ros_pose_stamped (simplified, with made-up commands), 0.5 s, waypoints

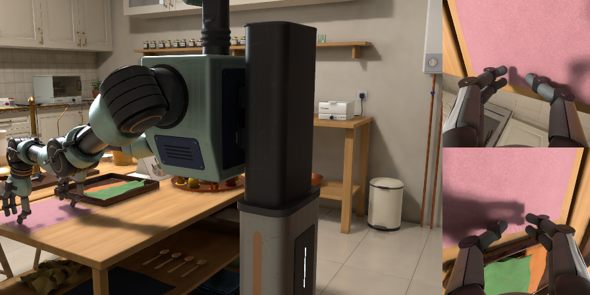R 747 -106 786, 37 2 -93, 93 0 37, 30, tips 0 -24 146, 12 23 146, -12 23 147. L 747 91 787, 37 -2 -93, -93 1 -37, 30, tips 0 24 145, 12 -23 147, -12 -23 147. Base. Camera -483 797 1226, 54 -82 -18, -84 -55 0
right_pose: {position: {x: 0.7473, y: -0.1060, z: 0.7860}, orientation: {x: 0.694, y: 0.694, z: 0.143, w: 0.127}}
right_gripper: {position: 0.0296}
right_thumb: {thumb_x: 0.0000, thumb_y: -0.0235, thumb_z: 0.1457}
right_index: {index_x: 0.0115, index_y: 0.0234, index_z: 0.1464}
right_middle: {middle_x: -0.0115, middle_y: 0.0229, middle_z: 0.1468}
left_pose: {position: {x: 0.7475, y: 0.0907, z: 0.7866}, orientation: {x: -0.691, y: 0.698, z: -0.141, w: 0.124}}
left_gripper: {position: 0.0304}
left_thumb: {thumb_x: 0.0000, thumb_y: 0.0244, thumb_z: 0.1453}
left_index: {index_x: 0.0115, index_y: -0.0229, index_z: 0.1469}
left_middle: {middle_x: -0.0115, middle_y: -0.0232, middle_z: 0.1471}
base: {forward: 0.0000, left: 0.0000, turn_left: 0.000}

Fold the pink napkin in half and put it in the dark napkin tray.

right_pose: {position: {x: 0.7450, y: -0.1060, z: 0.7820}, orientation: {x: 0.694, y: 0.694, z: 0.143, w: 0.126}}
right_gripper: {position: 0.0310}
right_thumb: {thumb_x: 0.0000, thumb_y: -0.0242, thumb_z: 0.1460}
right_index: {index_x: 0.0115, index_y: 0.0238, index_z: 0.1463}
right_middle: {middle_x: -0.0115, middle_y: 0.0232, middle_z: 0.1469}
left_pose: {position: {x: 0.7459, y: 0.0916, z: 0.7825}, orientation: {x: -0.691, y: 0.699, z: -0.140, w: 0.118}}
left_gripper: {position: 0.0305}
left_thumb: {thumb_x: 0.0000, thumb_y: 0.0247, thumb_z: 0.1459}
left_index: {index_x: 0.0115, index_y: -0.0228, index_z: 0.1470}
left_middle: {middle_x: -0.0115, middle_y: -0.0231, middle_z: 0.1471}
base: {forward: 0.0000, left: -0.0001, turn_left: 0.000}
